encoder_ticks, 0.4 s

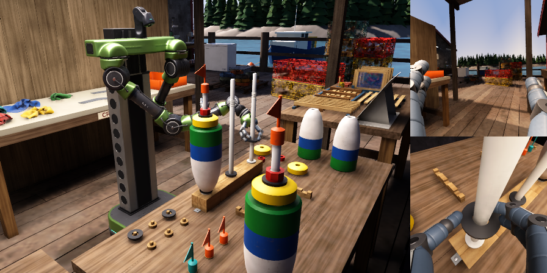R joints -43 40 74 -37 -69 144, 690 110 188, 59 -60 -54, -62 -76 18, 41, tips 0 -30 145, 12 23 145, -12 34 147. L joints 0 -42 135 -102 -74 160, 178 442 231, -39 84 38, 88 46 -12, 126, tips 0 75 145, 12 -74 147, -12 -74 147. Torso joints 438. Base. Camera 1426 -1178 726, -59 73 -34, 78 63 -1
1555,2503,2893,1628,1265,3692,41,0,-30,145,12,23,145,-12,34,147,2048,1572,3582,887,1205,3871,126,0,75,145,12,-74,147,-12,-74,147,438,0,0,2048

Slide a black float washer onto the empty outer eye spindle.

1555,2464,2783,1583,1382,3794,26,0,-23,143,12,24,145,-12,21,145,2048,1572,3581,887,1205,3872,126,0,75,145,12,-74,147,-12,-74,147,438,0,0,2048
